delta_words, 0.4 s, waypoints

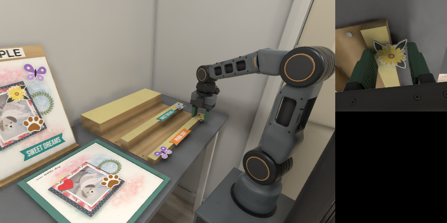R 177 386 746, 0 100 0, 85 0 -53, 46. Base. Camera 416, 4 45 89, 100 -8 0

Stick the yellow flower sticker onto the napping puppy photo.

R down 1 tipaway 0 close 6
